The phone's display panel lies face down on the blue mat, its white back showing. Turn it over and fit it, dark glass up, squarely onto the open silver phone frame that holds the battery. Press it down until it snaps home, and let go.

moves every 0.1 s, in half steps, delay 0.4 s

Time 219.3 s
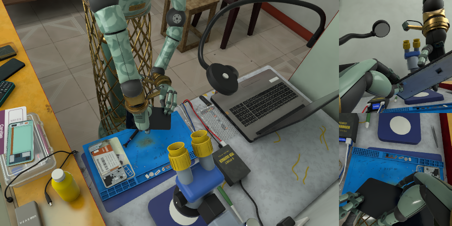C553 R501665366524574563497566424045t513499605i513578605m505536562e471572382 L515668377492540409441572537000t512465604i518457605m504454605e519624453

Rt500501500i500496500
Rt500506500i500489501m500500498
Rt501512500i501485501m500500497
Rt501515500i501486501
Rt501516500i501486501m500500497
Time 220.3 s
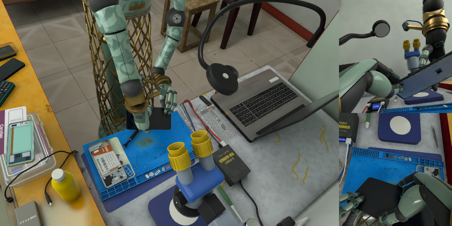C553 R501665367524574563497566425041t513503605i513578605m505537559e471572382 L515668377492540409441572537000t512465604i518457605m504454605e519624453

Rt500499500i500501500
Rt500498500i500502500
Rt500496500i500503500 Lt511471484
Rt500495500i500504500
Rt500489499i500507499m500500502
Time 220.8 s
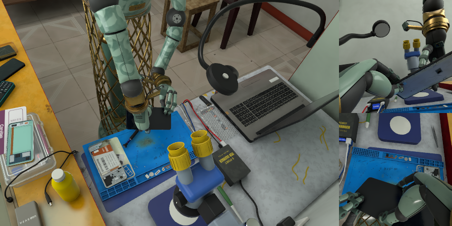C553 R501665366524574563497566425042t513503605i513579605m505536557e471572382 L515668377492540409441572537000t512465604i518457605m504454605e519624453

Rt500489498i500504499m500500503
Rt499493499m500500504
Rt500499500
Ri500501500
hold
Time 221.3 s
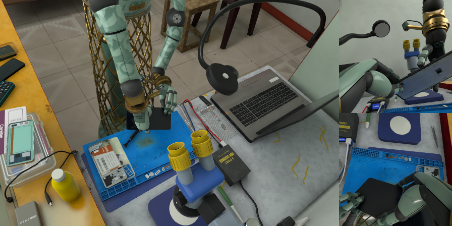C553 R501665367524574563497566425055t513494604i513586605m505536559e471572382 L515668377492540409441572537000t513466604i518457605m504455605e519624453

hold
R499502506493500495500
R497504510488500489500t500504501i500497501
Ri500495501
Rt500506501
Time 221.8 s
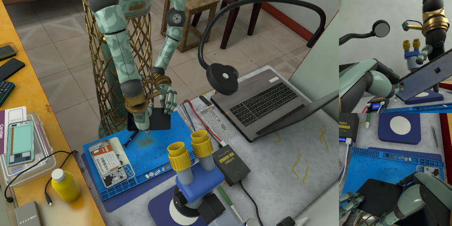C553 R501665367524574563498565424058t513491604i513588604m505536562e471572382 L515668377492540409441572537000t513466604i518457605m504455604e519624453

R499500504498500500500t500505500i500501500
Rt500503501i500497501
R500498502t499507501i500490502m500500498
Rt499512502i500483503m500500497
Rt500514502
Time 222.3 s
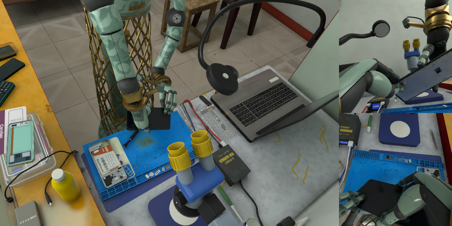C553 R501666367527576559500561421052t513496605i513585605m505536562e469571381 L515668377492540409441572537000t513466604i518457605m504455605e520624453

Rt500515502m500500497
hold
Rm500500497
hold
hold
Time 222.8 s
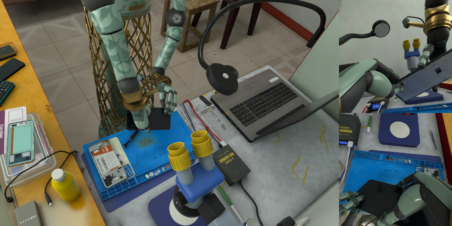C553 R501666367527576559500561421050t513496605i513582606m505537559e469571381 L515668377492540409441572537000t513466604i518457605m504455605e519624453

Rm500500498 L501496504500500500500t505484494i499510496m500506497
Lt501500500i500501500m500501500
Lt500501500i500499500m500499500
Rm500501498 Lt500502500i500497500m500497500
Lt501502499i500497499
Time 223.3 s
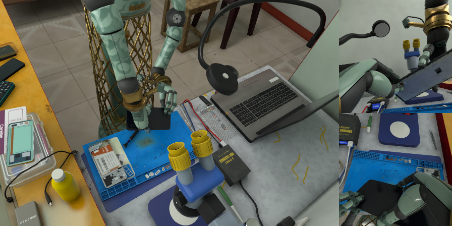C553 R501666367527576559500561421050t513496605i513582606m505537556e469571381 L515668377492540409441572537000t513466604i518457605m504455605e520624453

hold
L501498504
Li499498501
Lt499504501i499495501m499497500
hold
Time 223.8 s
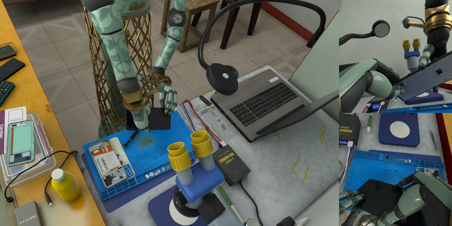C553 R501666367527576559500561421051t513496605i512582606m505538553e469571381 L515668377492540409441572537004t513469604i519454605m505452605e520624453

Lm499497500
hold
L501496508t500503500i500497500m500496500
L503492520i500497500m500497500
L504484532t500505500i500495500m500495500
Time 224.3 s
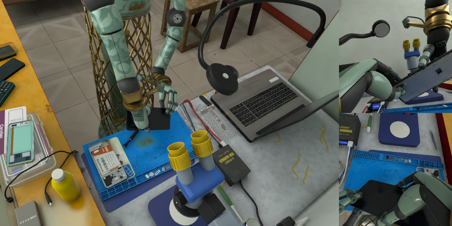C553 R501666367527576559500561421051t513496605i512582606m505538553e469571381 L515668377492540409441572537012t513473605i518449605m504449605e520624453

L506480544
R494502499498504498500 L503482550t500505500i500495500m500495500
R480510487494510499500 L497490551t500504500i500496500
R465516479490516499500 L491498552t500506500i500495500m500495500
R453516478484524498500 L487502556t500504500i500496500e510508531
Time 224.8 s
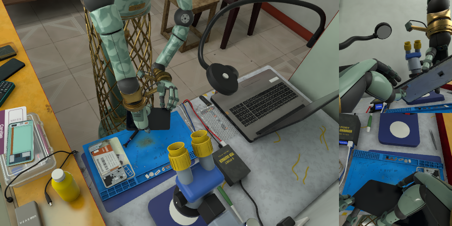C553 R501666367527576559500561421051t513496605i512582606m505538553e469571381 L516665383492540409441572537021t513478605i518444605m503443605e530624456

R447516483479530497500 L487502556t500505500i500495500m500495500
R449514485479532497500 L491500550t500504500
R456514486480532499500 L495500535
R460514485480530499500 L498502516
R464514485480530499500t501514502
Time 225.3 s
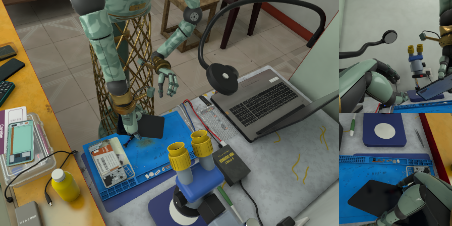C553 R492670361538581544487552415051t513496605i512582606m505538553e461572377 L514665398492540409441572537034t512484605i518437605m503437605e536626463

R466514486480532499500 L500500502
R470512488479532497500
R472510486477530497500
R474512485478530499500
R478512487480532499500
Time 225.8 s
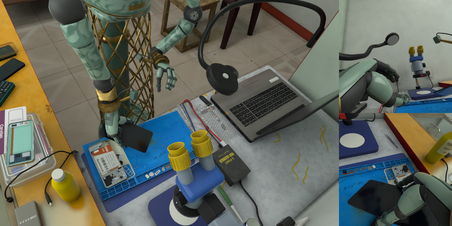C553 R482674355549586514462536415051t513496605i512582606m505538553e453577374 L513665402492540409441572537039t512487605i518435605m503435605e536626465

R478510485479532497500
R479510483479530497500
R481510482480530499500
R483510482480530499500
R483510480479532497500
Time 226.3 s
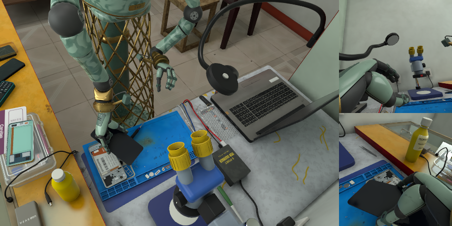C553 R474678349550584479436520426051t513496605i512582606m505538553e452585375 L513665402492540409441572537039t512487605i518435605m503435605e536626465

R483508480479532497500
R485508482482528498500
R488506485486522498500
R491504491490514499500
hold
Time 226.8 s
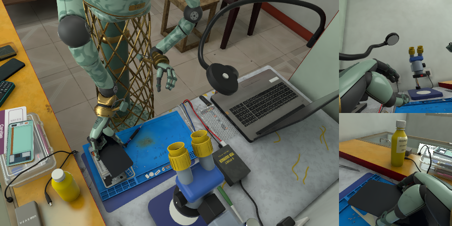C553 R469680342543577452419510443051t513496605i512582606m505538553e454595378 L513665402492540409441572537039t512487605i518435605m503435605e536626465

R500498502
hold
hold
hold
hold
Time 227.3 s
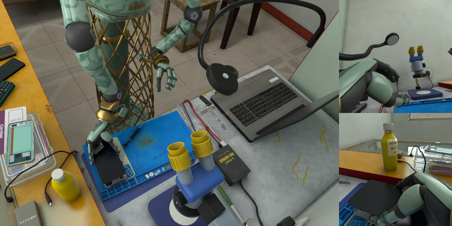C553 R468681339538572442413507451051t513496605i512582606m505538553e455599380 L513665402492540409441572537039t512487605i518435605m503435605e536626465

L503500504
hold
hold
hold
R500502502 L501504504
R500516502e500520502 L501516504e500518500
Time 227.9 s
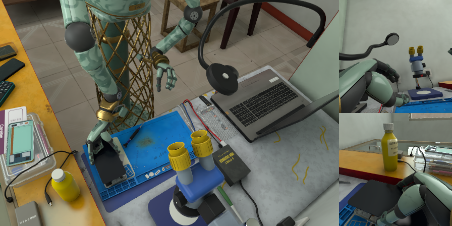C553 R468681339538573442413507451051t513496605i512582606m505538553e455599380 L513665402492540409441572537039t512487605i518435605m503435605e536626466

R501528504e500532500 L500528502e502532500
R500530502e502534500 L500532502e504536497
R500522502e502526500 L500524502e502526498
hold
hold
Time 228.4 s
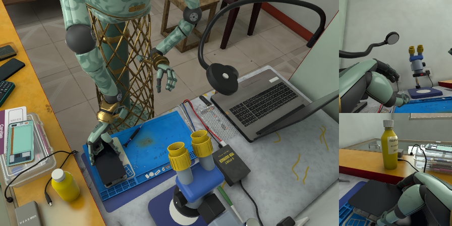C553 R468685339538573442413507451051t513496605i512582606m505538553e455603381 L513668402492540409441572537039t512487605i518435605m503435605e536629466

hold
hold
hold
R500504502498498498500
R502510502496498499500
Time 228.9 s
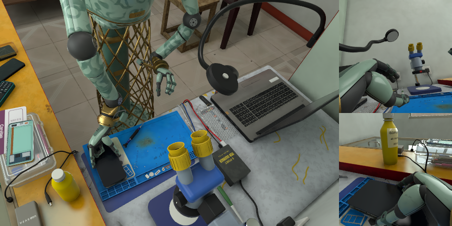C553 R468688339538572442413507451051t513496605i512582606m505538553e455606380 L513671402492540409441572537039t512487605i518435605m503435605e537633466

R500512502496498499500
R500510502t500511501i500490501
R501506504t500504501i500497501
Rt500499500i500501500
Rt500498500i500502500
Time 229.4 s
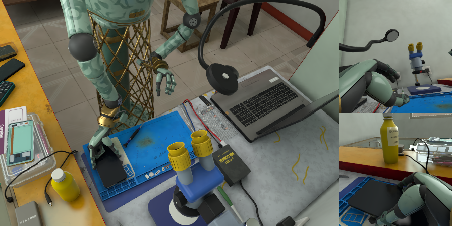C553 R468690339539571441414506450051t513496605i512582606m505538553e455608382 L513671402492540409441572537039t512487605i518435605m503435605e537633466

hold
hold
R500498502
R500496502
R500492502t500502500i500499500m500499510
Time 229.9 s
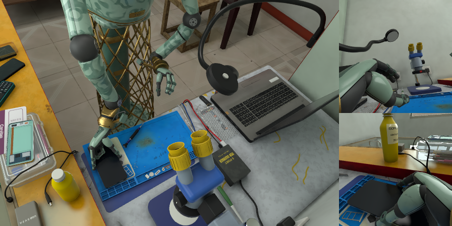C553 R468691339539571441414506450055t513493605i513585605m505538553e455609382 L513671402492540409441572537039t512487605i518435605m503435605e537633466

R498486502498500502500t500508502i500494502m500499508
R499482504t500513502i500489502m500500504
R499484504498500502500t500514502i500488502m500500497
R499492504499498504500m500500497
R498496502t500507500i500494500m500500497 L500500502
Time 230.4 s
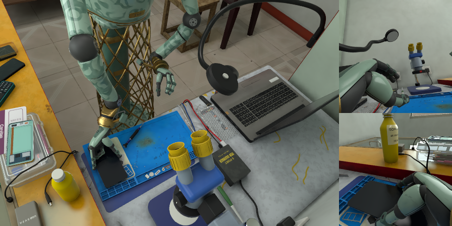C553 R468689339539571441414506450052t513495605i513582606m505536560e455608382 L513671402492540409441572537039t512487605i518435605m503435605e537633466

Ri500497500m500500497
Rt500488498i500512498m500500505
Rt500493499i500509499m500500505
Rt500492498i500509498m500500506
Rt500499499i500502499
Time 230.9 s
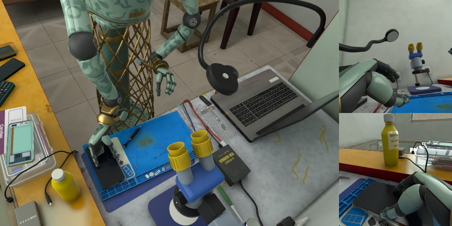C553 R468687339538571441414504449030t513510607i513569608m505537556e455606381 L513671402492540409441572537039t512487605i518435605m503435605e537633466

Ri500500499
Rt500499500
Rt500505500i500497500m500500499
Rt499500500i500499500m500501500
Rt500504500i500497500
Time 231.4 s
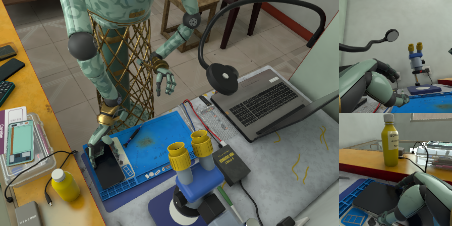C553 R467687339538571441414504449043t513501605i513578606m505536562e455606381 L513671402492540409441572537039t512487605i518435605m503435605e537633466

Rt500501500i500499500
R500500502t500503500i500497500
Rt500503500i500497500m500499500
R501500504
Rt500503500i500497500
Rt500501500i500499500
Rt500505500i500494500m500500498
Rt500499500i500501500m500501500
Rt500505500i500495500m500500499
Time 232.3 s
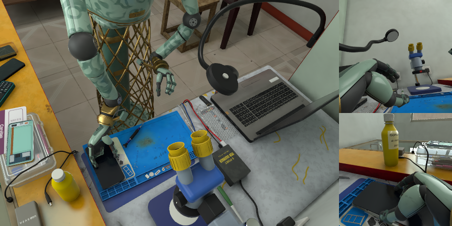C553 R468688339538571441414504449034t513507605i513572606m505536562e455607381 L513671402492540409441572537039t512487605i518435605m503435605e537633466

Rt500505499i500495499
R498498502t500502500i500498500
R496498501t500494500i500506500m500500501
Rt500490500i500510500
R498500500t500494500i500505500
R498500500t500493500i500507500
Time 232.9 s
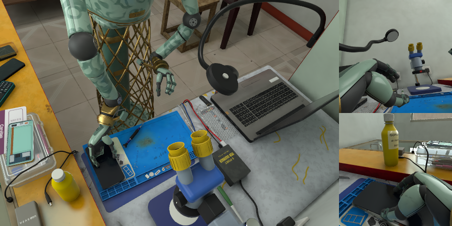C553 R467688339538571441414504449026t513513604i513566605m505536561e455607381 L513671402492540409441572537039t512487605i518435605m503435605e537633466

R496498503t500494500i500506500
R496498503t500493500i500506500
Rt500493500i500506500
R498498500
R498498500t500495499i500505499
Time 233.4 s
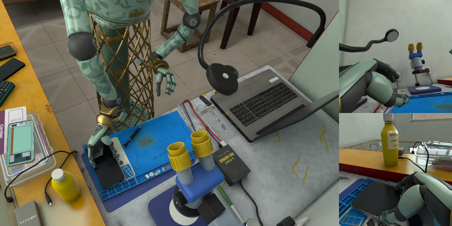C553 R467688339538571441414504449041t513503605i513577606m505536562e455607381 L513671402492540409441572537039t512487605i518435605m503435605e537633466

hold
R498500502t500495499i500504499
R498504502i500503499
R498506502
R500506502
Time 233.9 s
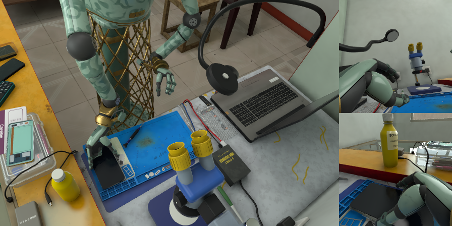C553 R466688338538571441414504449056t512493604i513586605m505536562e454606381 L513671402492540409441572537039t512487605i518435605m503435605e537633466

R501508504
R501508504
R501506504
R503502504
R505500505t500502501i500499501
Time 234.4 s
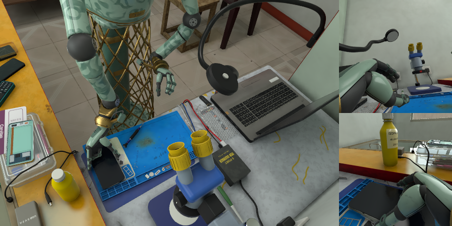C553 R466690338538571441414504449061t513489603i513589604m505536562e454608382 L513671402492540409441572537039t512487605i518435605m503435605e537633466

R505498505
R505498505
hold
hold
Rt500502501i500497501
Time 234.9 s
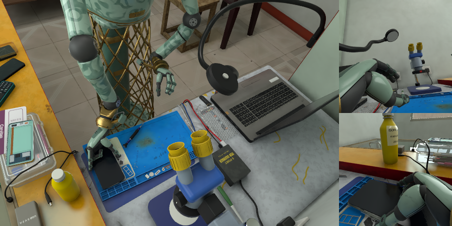C553 R467691339538571441414504449060t512490603i513588604m505536562e455609382 L513671402492540409441572537039t512487605i518435605m503435605e537633466

hold
R498498502i500495501
Rt500502501i500496501
Rt500507502i500492502m500500499
Rt500513503i500488502m500500497
